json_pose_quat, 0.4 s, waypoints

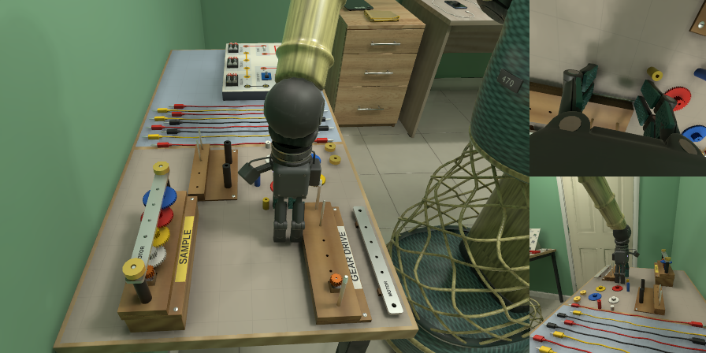R 693 143 14, 0 0 -100, -18 -98 0, 72. Camera 817 576 499, -14 -75 -65, -98 18 1
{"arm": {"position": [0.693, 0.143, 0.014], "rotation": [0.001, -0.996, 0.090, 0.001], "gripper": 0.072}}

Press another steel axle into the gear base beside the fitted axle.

{"arm": {"position": [0.695, 0.143, 0.020], "rotation": [0.004, -0.996, 0.090, 0.002], "gripper": 0.070}}
